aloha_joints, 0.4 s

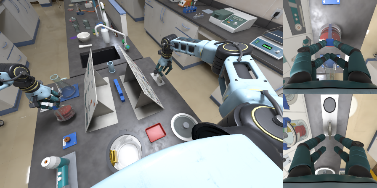R joints 84 54 -100 63 -87 75 -78, 552 -421 1018, 0 0 -100, -5 -100 0, 21, tips 19 -18 131, 19 19 131, -19 19 131, -19 -19 131. L joints 100 35 -119 69 -73 71 115, 577 250 1057, -1 0 -100, 8 100 0, 13, tips 19 14 130, 19 -15 131, -19 -4 126, -19 5 126. Torso joints 853. Base. Camera 121 -33 1543, 52 -26 -82, -45 -89 0
[1.744, 0.606, -2.083, 1.211, -1.276, 1.245, 2.009, 0.12, 0.019, 0.014, 0.130, 0.019, -0.015, 0.131, -0.019, -0.004, 0.126, -0.019, 0.005, 0.126, 1.463, 0.936, -1.744, 1.101, -1.513, 1.307, -1.360, 0.19, 0.019, -0.018, 0.131, 0.019, 0.019, 0.131, -0.019, 0.019, 0.131, -0.019, -0.019, 0.131, 0.853, 0.000, 0.000, 0.000]

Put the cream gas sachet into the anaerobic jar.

[1.747, 0.607, -2.082, 1.214, -1.276, 1.246, 2.010, 0.00, 0.019, -0.012, 0.116, 0.019, 0.025, 0.103, -0.019, 0.022, 0.106, -0.019, -0.022, 0.107, 1.407, 0.912, -1.747, 1.064, -1.513, 1.251, -1.372, 0.19, 0.019, -0.019, 0.131, 0.019, 0.019, 0.131, -0.019, 0.019, 0.131, -0.019, -0.019, 0.131, 0.854, 0.000, 0.000, 0.000]
